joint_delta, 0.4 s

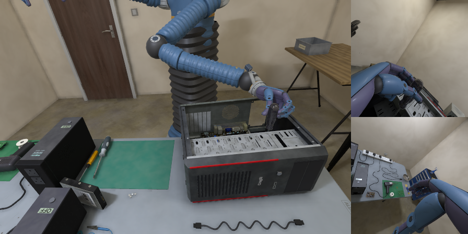R joints 106 19 -84 75 -109 84 -124, 870 11 627, 0 0 -100, 100 0 0, 116, tips 15 -27 139, 23 111 142, 6 111 142, -11 112 137. L joints 70 -2 112 109 -149 50 158, 491 879 237, 88 43 -17, 43 -90 -6, 29, tips 15 -19 145, 24 -63 142, 6 -63 141, -10 -36 58. Torso joints 473. Camera 1057 1095 598, -50 -67 -55, -76 64 -9

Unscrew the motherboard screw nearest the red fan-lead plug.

R500500500500499500501500 L570459539475722261255485t497480500i498512496m500512494r500500500 T501
